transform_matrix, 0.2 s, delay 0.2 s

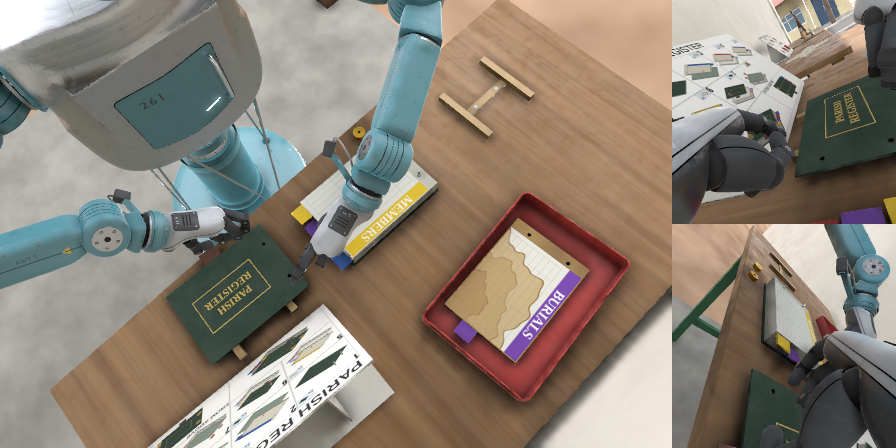R 420 -83 877, 18 11 -98, 31 94 16, 29, tips 16 16 107, 16 78 108, 6 44 74. L 544 30 873, -8 -35 -93, -45 85 -28, 0, tips 33 -78 94, 29 -110 121, 5 -40 64. Base. Camera 807 -22 1711, -33 12 -94, 59 80 -10
right matrix: -0.933 0.313 0.176 0.420 0.334 0.936 0.106 -0.083 -0.132 0.158 -0.979 0.877; gripper: 0.029; thumb: 0.016 0.016 0.107; index: 0.016 0.078 0.108; middle: 0.006 0.044 0.074
left matrix: -0.887 -0.455 -0.080 0.544 -0.402 0.846 -0.351 0.030 0.228 -0.279 -0.933 0.873; gripper: 0.000; thumb: 0.033 -0.078 0.094; index: 0.029 -0.110 0.121; middle: 0.005 -0.040 0.064
base: 0.000 0.000 0.000

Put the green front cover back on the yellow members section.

right matrix: -0.957 0.063 0.284 0.412 0.077 0.996 0.038 -0.116 -0.280 0.058 -0.958 0.877; index: 0.016 0.077 0.108
left matrix: -0.981 -0.184 -0.054 0.581 -0.158 0.933 -0.324 -0.033 0.110 -0.310 -0.944 0.870; thumb: 0.033 -0.078 0.095
